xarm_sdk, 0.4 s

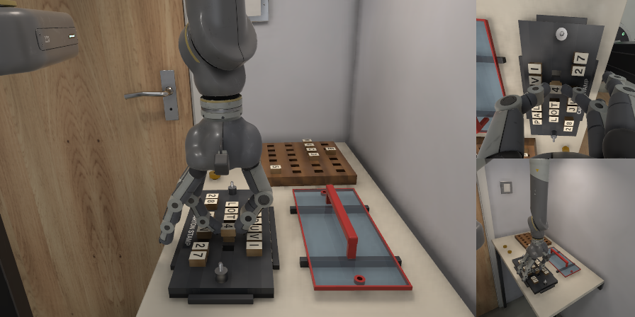R 399 -95 53, 0 0 -100, -98 20 0, 18, tips 0 -22 175, 30 95 176, 0 20 177, -30 95 176. Camera 347 -590 354, 13 92 -36, 99 -16 -4
arm.set_servo_cartesian([398.8, -94.8, 52.6, 180.0, 0.1, -101.5])
arm.set_gripper_position(100)
arm.move_thumb(0.0, -21.7, 175.1)
arm.move_index(30.3, 94.8, 176.3)
arm.move_middle(0.0, 19.6, 177.2)
arm.move_ring(-30.3, 95.3, 176.5)

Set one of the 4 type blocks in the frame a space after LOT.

arm.set_servo_cartesian([399.0, -94.7, 50.8, 180.0, 0.1, -101.5])
arm.set_gripper_position(119)
arm.move_thumb(0.0, -23.9, 175.2)
arm.move_index(30.3, 94.4, 175.8)
arm.move_middle(0.0, 22.1, 177.5)
arm.move_ring(-30.3, 94.9, 176.7)
